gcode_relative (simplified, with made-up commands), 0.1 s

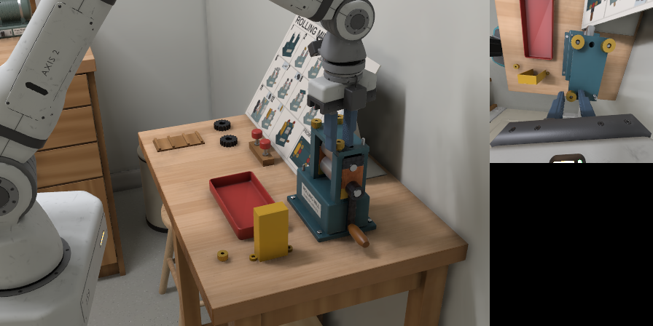R 604 141 1055, 0 0 -100, 89 45 0, 26. Base. Camera 396 -794 1551, 4 87 -49, 100 -6 -3

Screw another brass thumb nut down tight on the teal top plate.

G91 G1 X0.3 Y0.1 Z-0.3 A0.0 B0.0 C12.9 S26.4
